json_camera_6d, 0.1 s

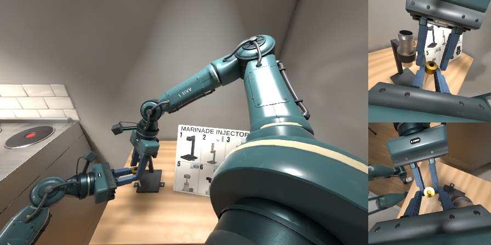R -159 152 462, -33 91 26, -60 -41 69, 42. L -168 175 468, 75 3 67, 59 42 -69, 24. Base. Head -49 32. Camera 1354, 0 -85 -52
{"right": {"position": [-0.159, 0.152, 0.462], "rotation": [-0.731, -0.072, -0.678, -0.599, -0.409, 0.689], "gripper": 0.042}, "left": {"position": [-0.168, 0.175, 0.468], "rotation": [0.303, -0.907, -0.294, 0.594, 0.421, -0.686], "gripper": 0.024}, "base": [0.000, 0.000, 0.000], "head": [-0.855, 0.552]}

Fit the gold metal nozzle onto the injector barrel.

{"right": {"position": [-0.156, 0.137, 0.458], "rotation": [-0.684, -0.022, -0.729, -0.667, -0.386, 0.638], "gripper": 0.046}, "left": {"position": [-0.168, 0.186, 0.479], "rotation": [0.302, -0.906, -0.295, 0.594, 0.421, -0.685], "gripper": 0.000}, "base": [0.000, 0.000, 0.000], "head": [-0.854, 0.552]}
